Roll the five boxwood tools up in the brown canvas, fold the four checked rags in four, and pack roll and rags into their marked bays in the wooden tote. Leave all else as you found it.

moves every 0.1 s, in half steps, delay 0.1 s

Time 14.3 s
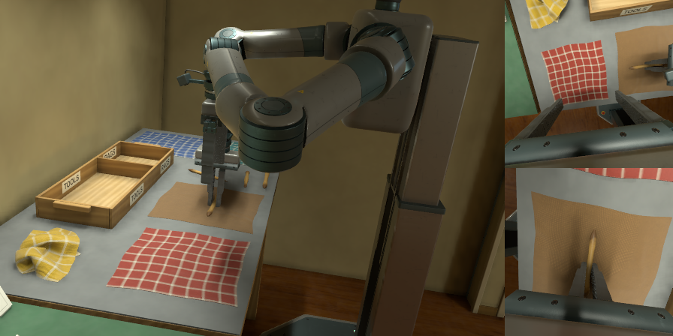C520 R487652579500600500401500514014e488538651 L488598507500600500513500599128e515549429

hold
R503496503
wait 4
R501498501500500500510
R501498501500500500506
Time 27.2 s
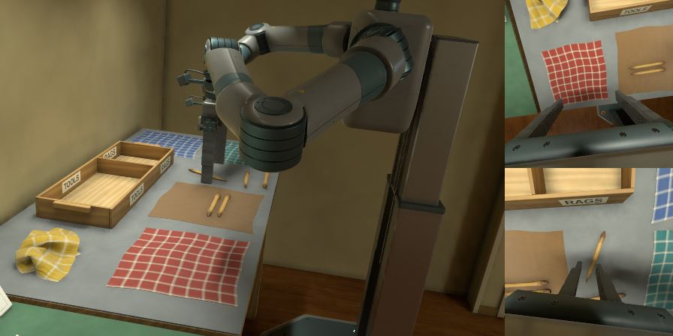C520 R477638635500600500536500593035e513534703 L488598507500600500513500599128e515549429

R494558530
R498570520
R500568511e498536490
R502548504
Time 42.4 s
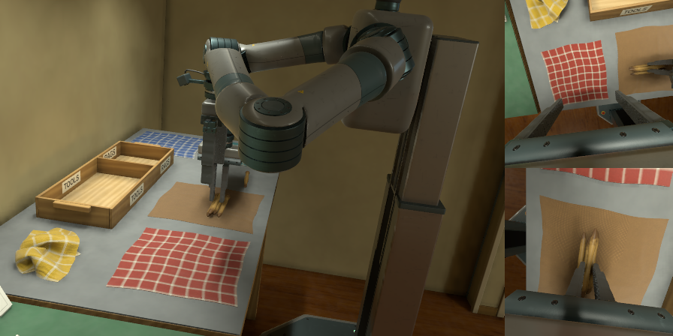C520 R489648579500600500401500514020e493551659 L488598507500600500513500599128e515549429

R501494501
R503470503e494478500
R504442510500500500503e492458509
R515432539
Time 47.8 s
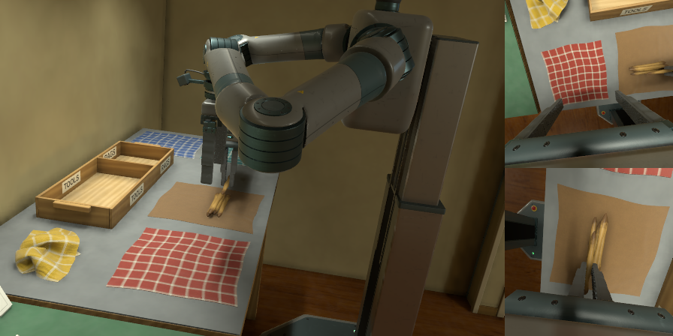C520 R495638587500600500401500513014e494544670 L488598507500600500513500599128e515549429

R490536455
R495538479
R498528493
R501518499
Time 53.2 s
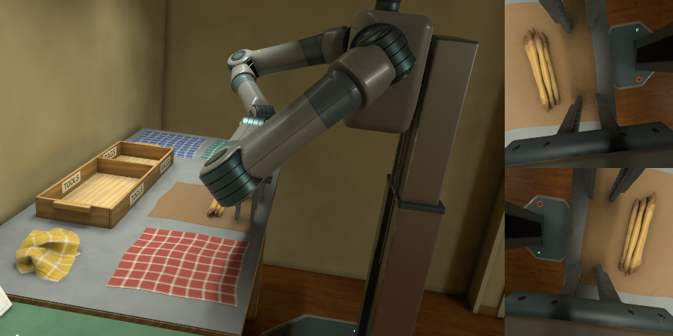C520 R517650596500600500401500514033e500557675 L511650556500600500599500486032e500586473

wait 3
R501498499 L503498497
hold
hold
L501500499
hold
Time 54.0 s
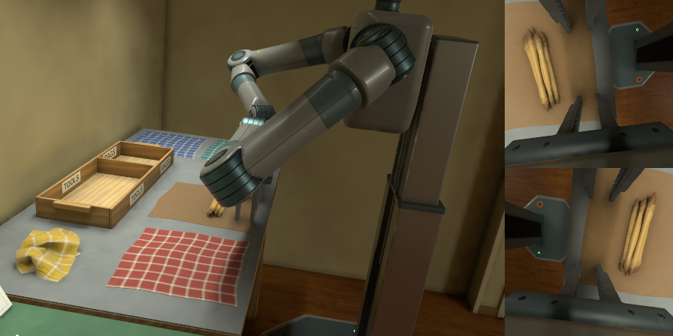C520 R517650596500600500401500514033e500557675 L511651556500600500599500486032e500586472

hold
R503502500 L501502501
R503506500 L503504500
R503508500 L503506500
R501508501 L503508500
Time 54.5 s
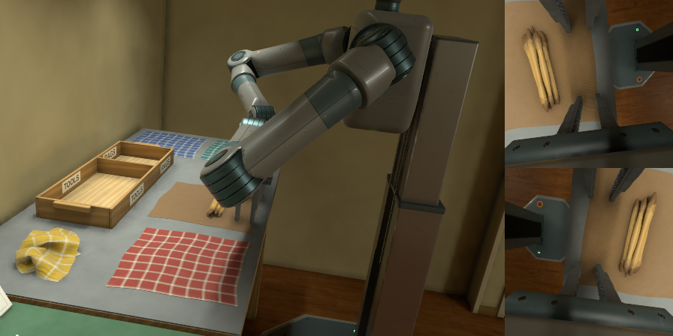C520 R517651596500600500401500514033e500558674 L511651556500600500599500486032e500586472

R501506501
hold
R501502501500500500497
R501502501500500500496
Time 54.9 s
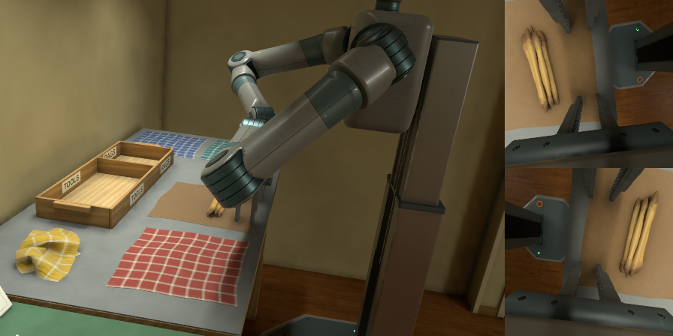C520 R517652596500600500401500514033e501558674 L511652556500600500599500486032e500586472

hold
R501502501500500500503
hold
hold
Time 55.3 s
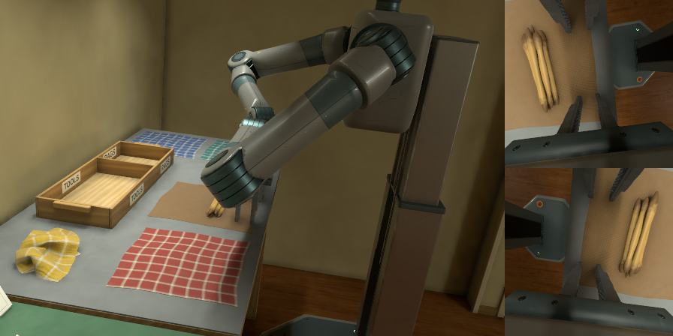C520 R517652596500600500401500514032e501558675 L511652556500600500599500486032e500586472

R500502500500500500494 L499504501500500500494
R497502500500500500490 L497504500500500500490
R496502502 L494504500
R493502502500500500493 L493504502500498500493
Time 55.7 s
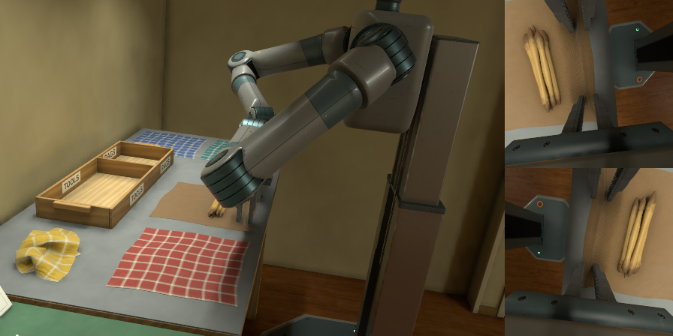C520 R517652596500600500401500514022e501558675 L511652556500600500599500486022e500586472

R492502503 L492504500
R492502503500500500495 L492504500499500501495
R492502503 L492504500
R493502502500500503497 L492504500499500501497
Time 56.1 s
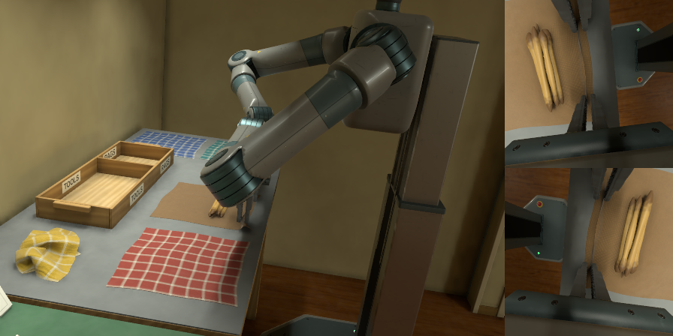C520 R516652596501600500401501514011e501558675 L509652556500600500599500486010e500586472

R493502502 L493504502
R493502502501500501495 L493504502
R493502502500500500500 L493504502
R492502503 L492504500501500501500
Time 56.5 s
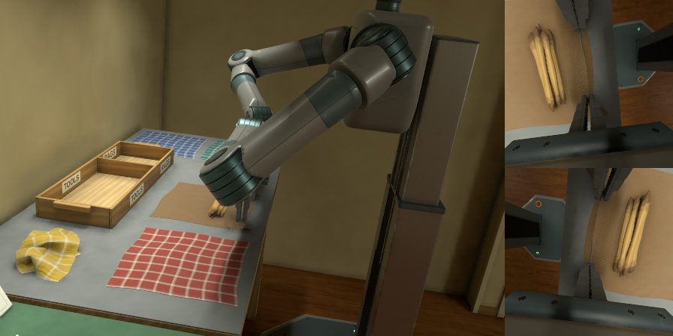C520 R515652596500600500401500514002e501557675 L508652556500600500599500486006e499585472

hold
hold
hold
hold
hold
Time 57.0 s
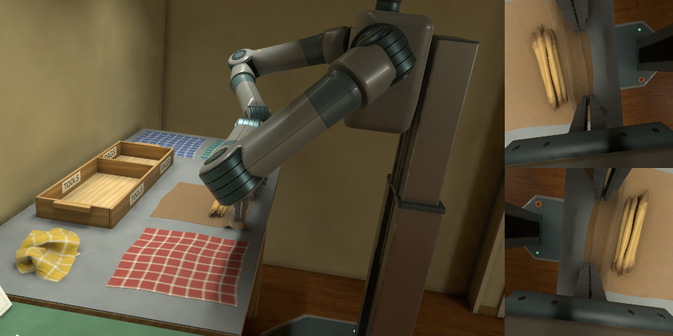C520 R514652596500600500401500514002e501557676 L507652556500600500599500486006e499585472

hold
R497492500 L500494500
R494482500 L499486499
R492470500 L497472500
R492462500e489466500 L496462502500500500495
R487458502501500499500 L492458503500500497500
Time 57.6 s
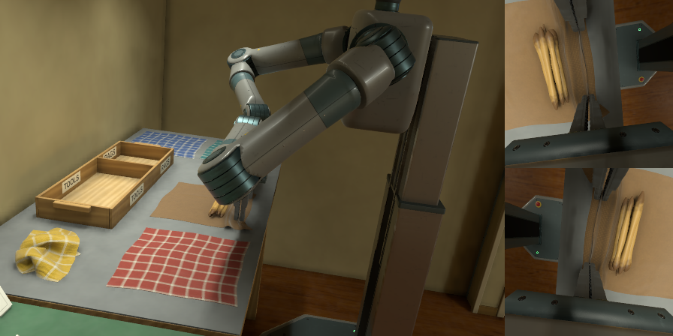C520 R513649596500600500401500514002e500556676 L507650556500600500599500486003e499585472

R484458502501500496500 L487458505498500496500
R479460502500500492500 L479460505497500492500
R473464502497500489500 L475464503497500489500
R469468504497500486500 L470466505498500484500
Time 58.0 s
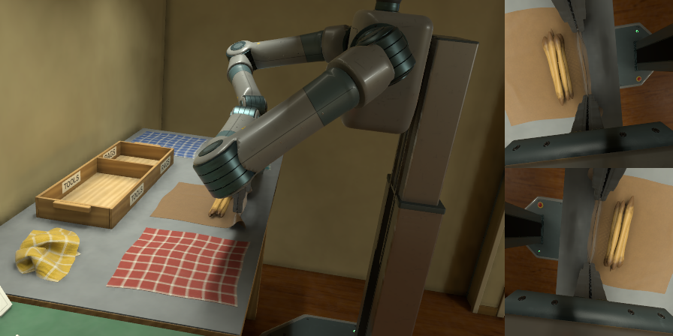C520 R510643597503600500401503514002e498550676 L504644557502600500599498486002e496582473

R465472505497500483500 L466470506500500483500
R463476507497500480500 L463476507498500479500
R461480507497500477500 L461480507498500479500
R462486505497500477500 L462486505497500477500
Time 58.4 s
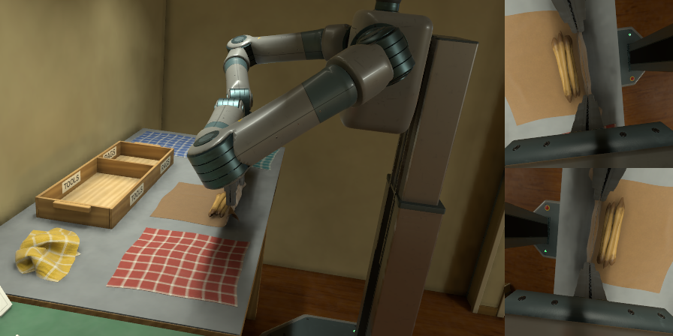C520 R505639597511599498402512514002e498545678 L499639558512599499598488486002e493577474

R468488505497500480500 L468488505497500480500e481478515
R477492503 L477492503
R489494500498500493500
hold
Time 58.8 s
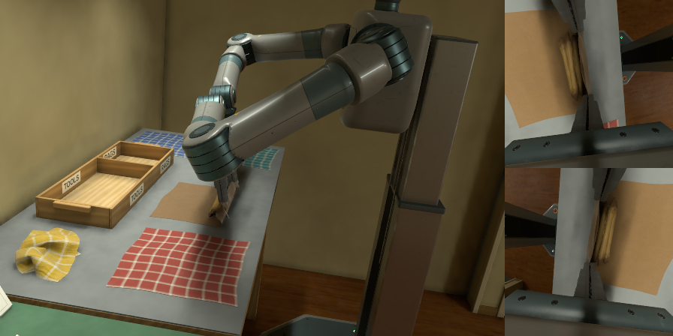C520 R500638598521598497403522513002e498543679 L494638558522598497597478487002e490574476

hold
hold
hold
R493502502500500494500 L493502502498500493500
R485504505500500486500 L484504502498500484500
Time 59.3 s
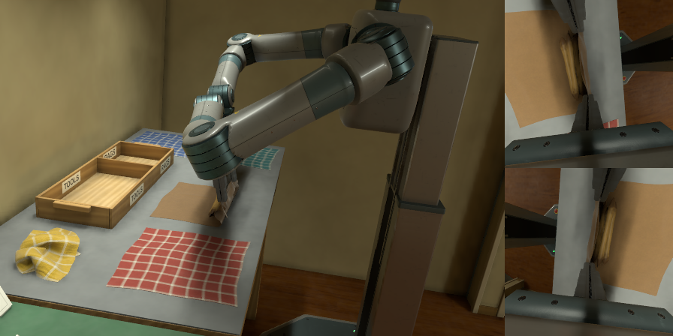C520 R499638598522597497403522513002e498543679 L494638558522598497597478487002e490574476

R475508503497500477500 L475508503497500477500
R468512505496500472500 L468510505496500472500
R465516505495500468500 L465516505496500469500
R468518505495500465500 L466518506496500466500
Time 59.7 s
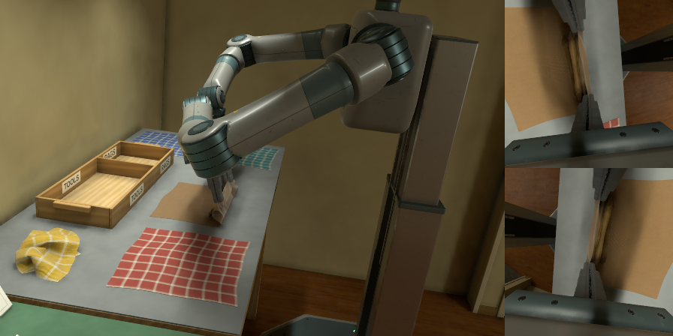C520 R496639598531595496406531513002e498545677 L491639559531595495594468487002e488574479

R472520504495502465500 L470520505496498466500
R477518501494502469500 L477518503496498469500
R484512502495500479500 L486514503497500477500
R493506502497500489500
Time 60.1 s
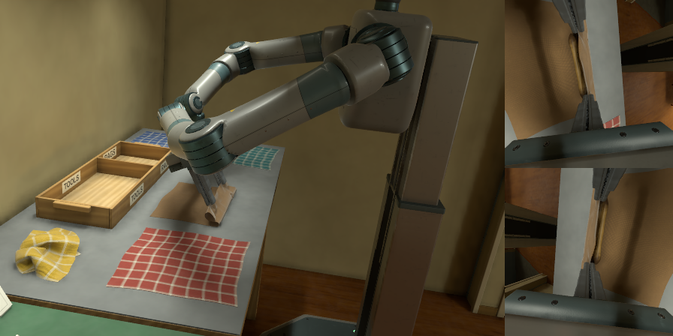C520 R491642599548588493413548512002e497550673 L485642559548588494587452488002e487575486

L500502500
L503498500500500500500
hold
hold
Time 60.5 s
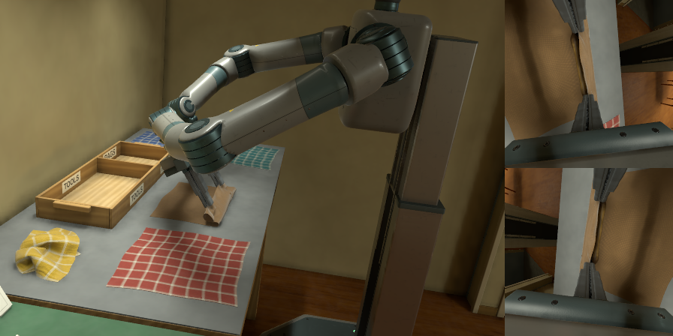C520 R490643599552585492416553511002e497552671 L484643560553585493584447488002e486575488

R499500501500500500510 L497498500500500500510
R496498502501500501514e494494492 L494498500499500501514
R493498502 L492498500500500503500
R490496502502500504510 L490498502500500503510
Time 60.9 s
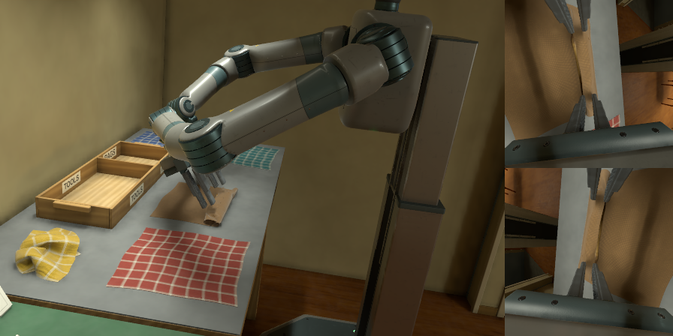C520 R490643599552585492416553512016e497552671 L484643560552585493584447488016e486575488

R490496502 L490496502502500504500
R490496502502500504506 L489496503502500504506
R490498502 L490496502
R490498502500500503500 L490496502500500503500
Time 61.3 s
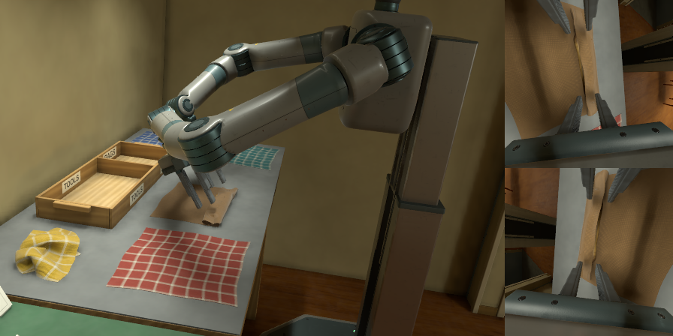C520 R488643600551586493415551512032e496551670 L482643560551586493585449488031e486575489

hold
hold
hold
hold
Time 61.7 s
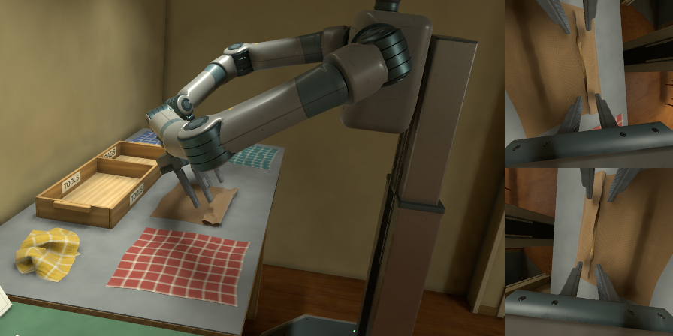C520 R486643600550586493414550512032e496551670 L481643560550586493586450488031e485574489

R486494506502500510496 L484494499502500510496
R468490514503500520490 L465490497503500520490
R445486520504500531500 L440488496504500531500
R428488523505500538500 L426490496505500538500
R416496522505500544500e495464509 L414498501505500544500
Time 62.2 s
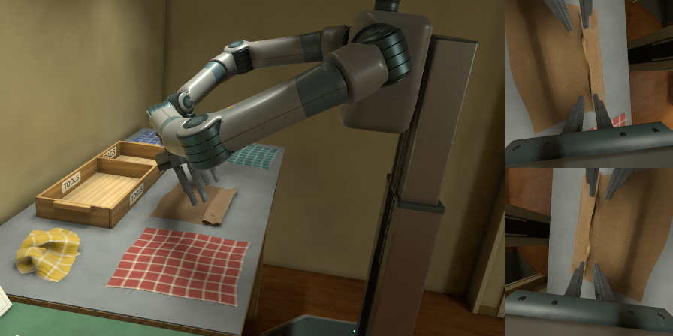C520 R484642601545589494412546512022e496548672 L478642560545589494588454488021e485573488

R409506521507500545500e494470503 L407506505507500545500
R404514517507500545500e494476497 L403514509507500545500
R403518515507500545500 L403516512507500545500
R411518512505500541500 L411518512505500541500
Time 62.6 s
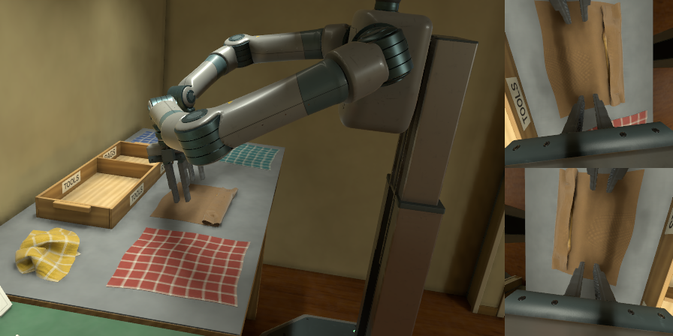C520 R469642604523597497404523514022e496543673 L463642560522597497597477487021e484570485

R421514510505500538500 L422514512505500538500
R446508507 L446510507
R469504504 L470504505502500516500
R487500502500500508500
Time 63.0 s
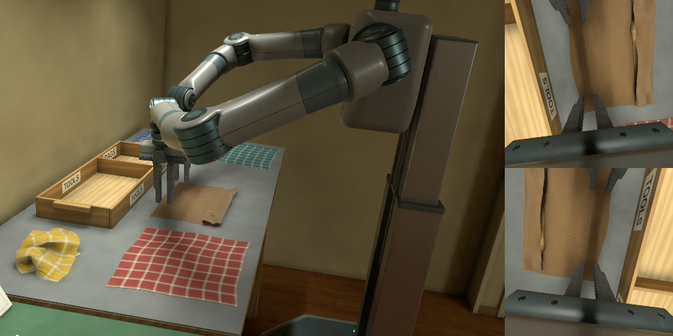C520 R458645606505600499401505514022e495542673 L452645562505600499599495486021e484569485

R497500500
hold
hold
hold
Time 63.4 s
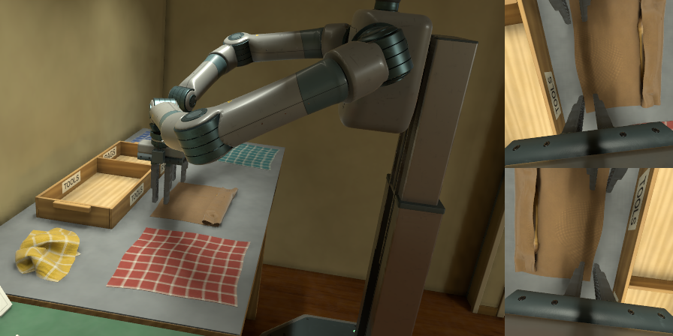C520 R455645606500600500401500514022e495542673 L449645562500600500599500487021e484569485

R503506500 L503506500
R506514500 L503514500
R507524501 L503524500
R508530500 L503530500
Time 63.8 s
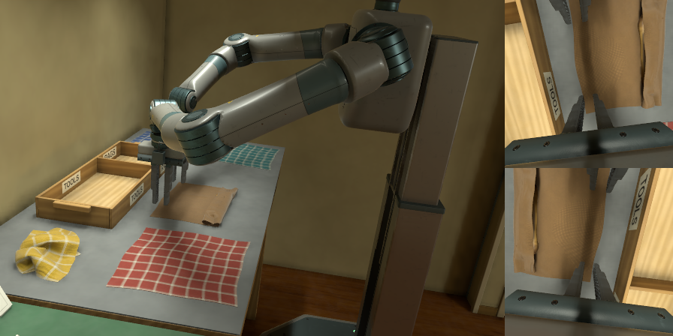C520 R455646606500600500401500514022e495543673 L449647562500600500599500487021e484570485

R508530500 L503530500
R508528500 L503526500
R506518500 L503518500
hold
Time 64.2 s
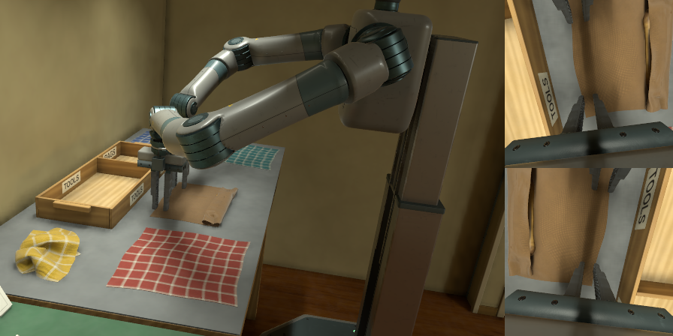C520 R456651606500600500401500514022e496546672 L449651562500600500599500487021e485572486

hold
hold
hold
R503502500500500500495 L506504500500500500496
R506502500500500500490 L506504500500500500490
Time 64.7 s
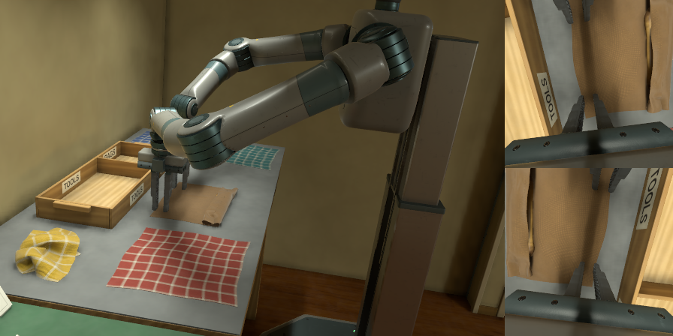C520 R456652606500600500401500514022e496547672 L449652562500600500599500487021e485572486

R507502498 L508504500
R508502500500500500497 L510504498500500500497
R510502498
R511502500500500500497 L510504498500500500497
